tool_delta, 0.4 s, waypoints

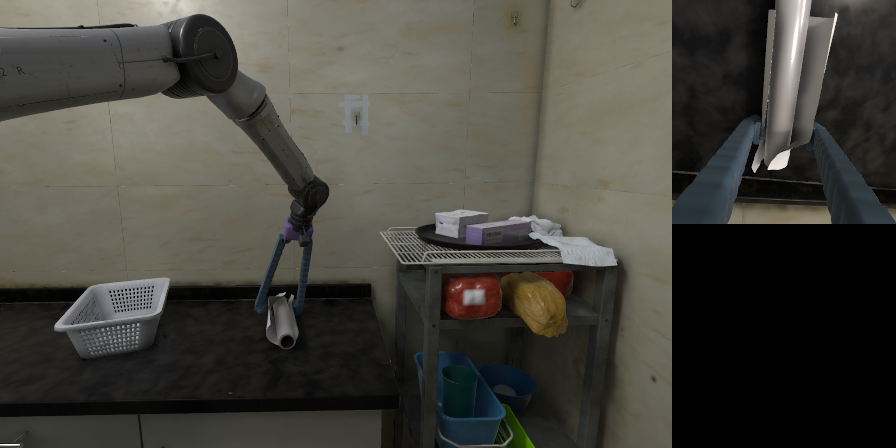R -183 451 1087, -27 92 29, -95 -21 -21, 84. Camera 489, 0 17 99, 100 1 0

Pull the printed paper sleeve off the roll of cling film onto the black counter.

R501499501500500500460
